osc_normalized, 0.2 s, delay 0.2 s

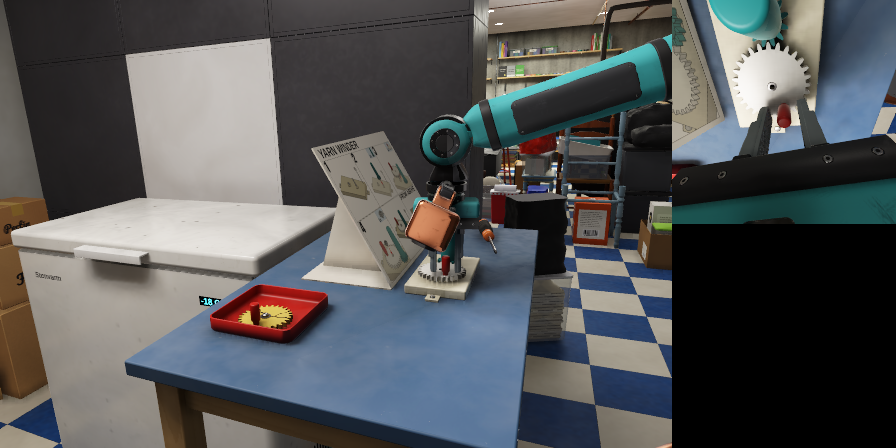R 547 291 50, 0 0 -100, -82 -57 0, 32. Camera 65 974 347, 73 -64 -25, -67 -74 -5

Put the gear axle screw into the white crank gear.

[0.033, 0.200, 0.155, 0.000, 0.000, 0.077, 0.43]
